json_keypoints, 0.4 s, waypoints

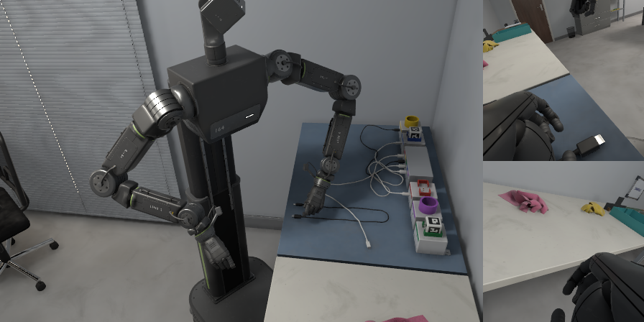R 315 -196 106, 6 34 -94, 98 -17 0, 10, tips 14 23 91, 14 56 92, 5 37 62, -8 34 55, -18 33 50. L 232 192 33, -32 -30 -90, -68 73 0, 15, tips 14 -20 90, 14 -59 92, 6 -37 63, -8 -34 56, -17 -33 50. Base. Camera 1139 -626 1152, -69 43 -58, 58 81 -9
{"right": {"points": [308.1, -236.8, 218.3, 300.2, -193.5, 105.6, 330.1, -198.8, 105.6], "thumb": [14.2, 23.1, 90.7], "index": [14.4, 55.6, 91.6], "middle": [5.4, 36.6, 62.2], "ring": [-8.1, 33.7, 55.4], "little": [-18.3, 33.2, 49.7]}, "left": {"points": [270.8, 227.6, 140.3, 220.0, 204.3, 32.7, 243.8, 178.7, 32.7], "thumb": [13.6, -20.4, 90.3], "index": [14.3, -58.7, 91.7], "middle": [5.7, -37.1, 62.8], "ring": [-8.0, -33.9, 55.8], "little": [-17.5, -32.5, 49.7]}, "base": [0.0, 0.0, 0.000]}

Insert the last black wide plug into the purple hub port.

{"right": {"points": [307.8, -236.8, 218.4, 300.0, -193.5, 105.7, 330.0, -198.8, 105.7], "thumb": [14.3, 23.2, 91.4], "index": [14.3, 55.7, 91.6], "middle": [5.4, 36.7, 62.4], "ring": [-8.3, 34.0, 54.7], "little": [-18.1, 33.2, 49.4]}, "left": {"points": [260.0, 217.1, 103.7, 209.2, 193.8, -3.9, 233.1, 168.2, -3.9], "thumb": [13.6, -20.2, 90.3], "index": [13.5, -58.9, 91.7], "middle": [5.7, -37.1, 62.9], "ring": [-8.1, -34.0, 55.9], "little": [-17.7, -32.9, 49.6]}}
